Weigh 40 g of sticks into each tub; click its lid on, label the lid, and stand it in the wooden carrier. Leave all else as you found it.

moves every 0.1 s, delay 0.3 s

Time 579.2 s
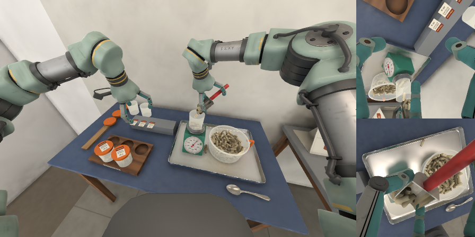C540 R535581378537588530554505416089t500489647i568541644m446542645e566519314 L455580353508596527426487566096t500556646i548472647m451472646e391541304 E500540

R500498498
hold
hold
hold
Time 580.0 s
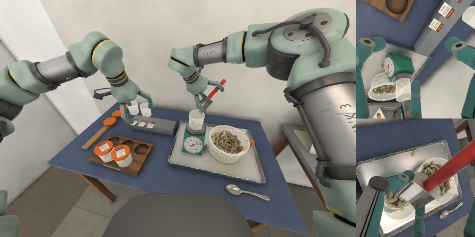C540 R532578377552578535555501416089t500489647i568541644m446542645e556516313 L455580353508596527426487566096t500556646i548472647m451472646e391541304 E500540

R507458498496493512500
R512465497494486514500
R516484498492477515500
R518502498490470515500
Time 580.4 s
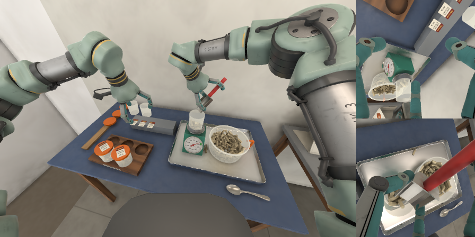C540 R532574377549580534555502417089t500489647i568541644m446542645e557514312 L455580353508596527426487566096t500556646i548472647m451472646e392541304 E500540

R518519499489465515500
R518528499489463513500
R518533498490463510500
R518535498491463507500
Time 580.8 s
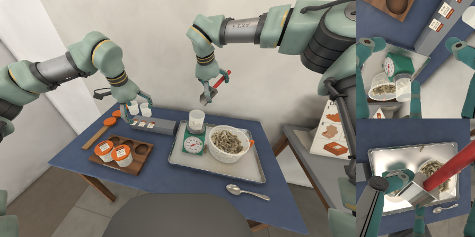C540 R535567377527589535572505431089t500489647i568541644m446542645e573512309 L455580353508596527426487566096t500556646i548472647m451472646e391541304 E500540

R518535497494463504500
R518535497498463502500
R518536497505463500500
R518536497511463499500
